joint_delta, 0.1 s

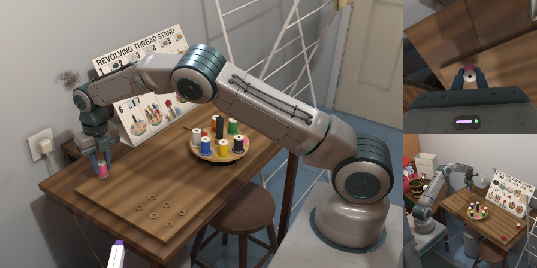R joints -15 60 -18 62 17 61 21, 720 71 835, 0 -1 -100, -40 -92 1, 26. Torso joints 487. Camera -14 781 1580, 42 -73 -54, -86 -50 0

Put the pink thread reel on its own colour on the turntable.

R503458497535494507489490
